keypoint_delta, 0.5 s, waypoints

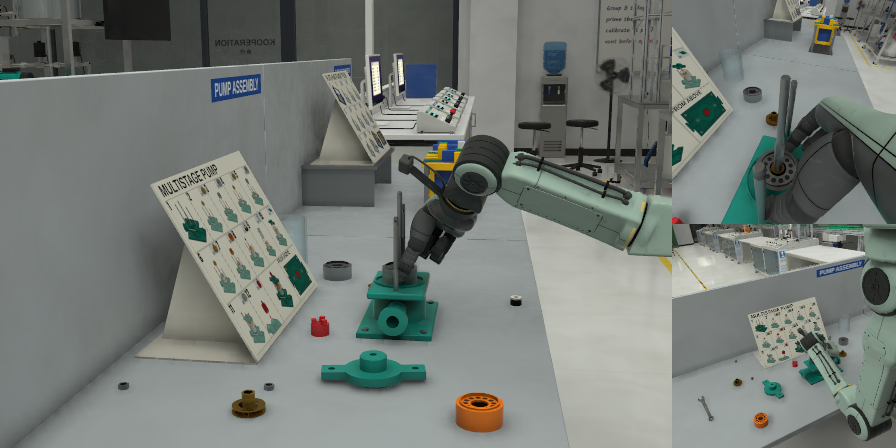R 109 353 1377, -49 87 12, 23 0 97, 43, tips 18 13 149, 20 96 150, 8 54 76, -13 52 67. Base. Camera 448, 0 20 98, 100 1 0

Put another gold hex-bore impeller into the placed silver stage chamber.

R551445500501499505499499495t501499500i500486500m499499514r500496513 B501500500
